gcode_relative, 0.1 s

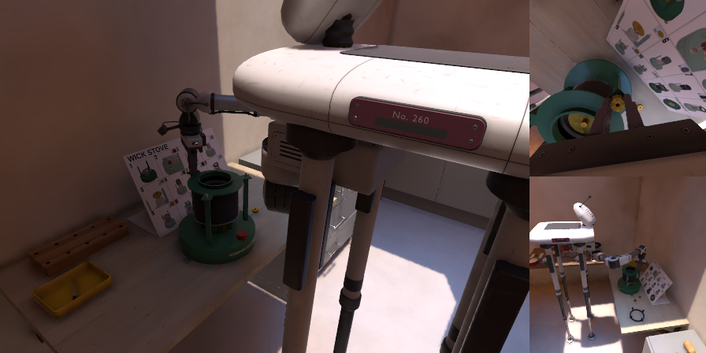R 693 -133 243, 0 0 -100, 86 -52 0, 23. Base. Camera -98 585 725, 52 -74 -44, -81 -59 3

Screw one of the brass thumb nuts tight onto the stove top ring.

G91 G1 X0.1 Y-0.1 Z0.0 A0.3 B0.3 C-12.8 S0.0
